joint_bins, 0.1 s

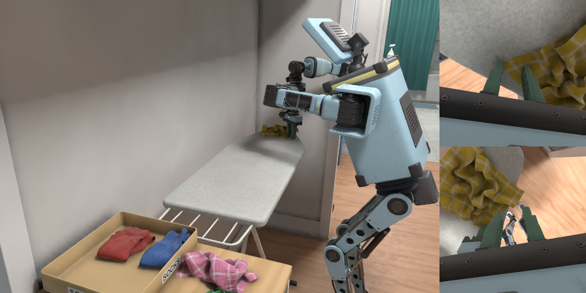R joints 132 52 -98 106 -78 93 -102, 481 -270 1031, -1 0 -100, -41 -91 0, 33. L joints 118 -5 -102 85 92 -77 148, 428 -113 898, 3 -2 -100, 85 -53 4, 30. Torso joints 422. Base. Camera -264 1605 1466, 53 -79 -33, -83 -55 -1

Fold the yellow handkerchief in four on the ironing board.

128 128 128 128 128 128 128 77 128 128 128 128 128 128 128 71 128 128 128 128
